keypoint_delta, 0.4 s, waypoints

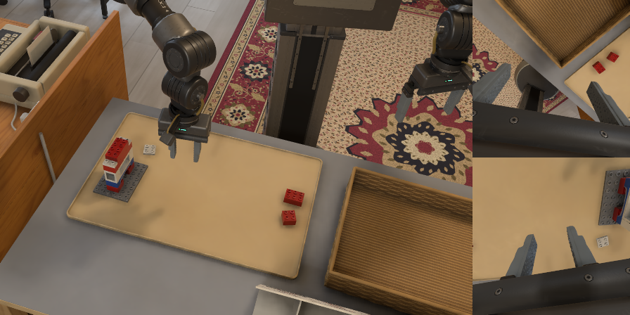R -58 925 833, 0 100 0, -99 -1 15, 44. L 459 753 833, 0 100 0, -96 0 -28, 110. Camera 1087, 5 74 67, 100 -7 0

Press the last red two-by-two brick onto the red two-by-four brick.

R658543460500500509499500490 L501500500499501499499501499
